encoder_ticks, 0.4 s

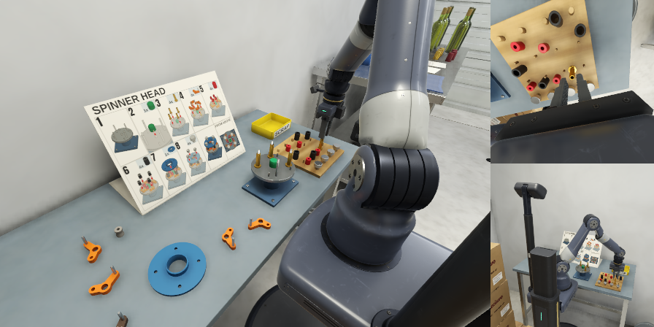R joints 55 40 91 1 49 -56, 320 -361 880, 1 1 -100, 1 -100 -1, 19. Torso joints 492. Base. Camera 43 424 1314, 51 -62 -60, -76 -65 3
2668,2503,3082,2056,2610,1415,19,492,0,0,2048

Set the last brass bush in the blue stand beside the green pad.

2668,2505,3080,2054,2607,1416,19,492,0,0,2048
